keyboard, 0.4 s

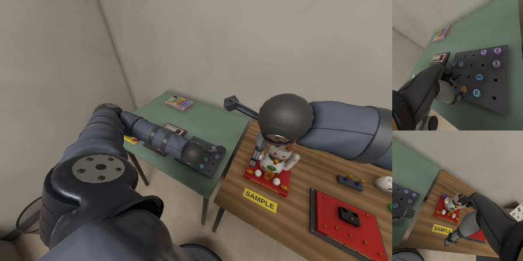R 195 331 258, 0 100 0, 67 0 74, 96, tips 15 -12 123, 21 106 124, 4 106 125, -13 107 122, -28 104 102. L -10 553 384, 0 100 4, 16 4 -99, 12, tips 15 -27 125, 15 -66 126, 6 -43 74, -10 -40 66, -21 -39 60. Base. Camera 601, 0 69 72, 100 0 0

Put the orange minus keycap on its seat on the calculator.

L> d1 f18 s2 q3 x1
